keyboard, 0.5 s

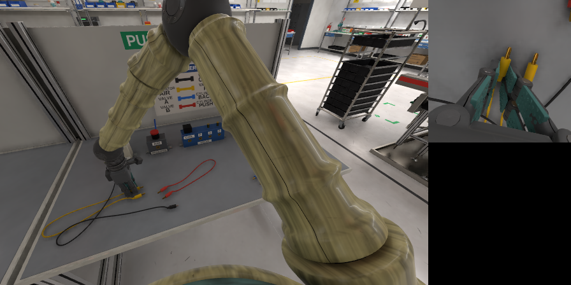R -356 587 413, 0 100 0, 43 0 -90, 12. Base. Camera 1427, 0 63 78, 100 0 0

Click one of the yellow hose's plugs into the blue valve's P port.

> d11 r33 w7 i2 q2 j2 x12
